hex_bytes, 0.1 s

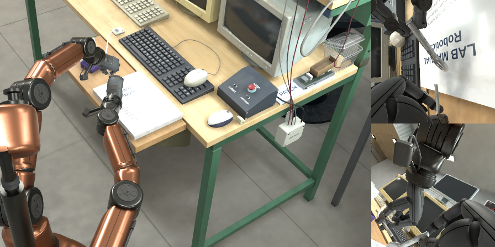R -144 1303 1480, 8 56 82, 5 -83 56, 0, tips 13 31 104, 13 48 105, 6 37 56, -8 35 49. L -180 1351 1587, -16 87 47, -99 -12 -12, 0, tips 12 -30 104, 13 -46 106, 5 -36 62, -8 -34 55. Camera 1399, 5 71 70, 100 -8 0

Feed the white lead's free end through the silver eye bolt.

800800800800800800FFF8008008008008008008008008008008008007E481082F7E182F71BFF1800800800800800800800800800800800800
